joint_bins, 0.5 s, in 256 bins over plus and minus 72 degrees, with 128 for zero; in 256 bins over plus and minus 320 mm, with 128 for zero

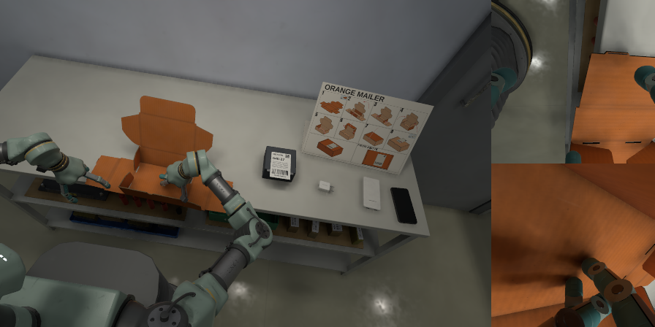R joints 55 29 -56 97 -132 91 123, 529 -43 817, 10 54 -83, 8 83 55, 29, tips 0 34 130, 12 12 155, -14 9 156. L joints 90 53 -98 118 -120 85 74, 450 210 850, 10 -17 -98, 84 54 -1, 119, tips 0 70 149, 57 -33 150, -57 -33 150. Torso joints 302. Base. Camera 46 -313 1754, 55 0 -84, 13 -99 9

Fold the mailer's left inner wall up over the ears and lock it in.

128 128 128 128 128 128 128 54 128 128 128 128 128 128 128 128 128 125 133 132 132 120 122 142 211 128 125 128 125 129 128 131 129 128 128 128 128 128
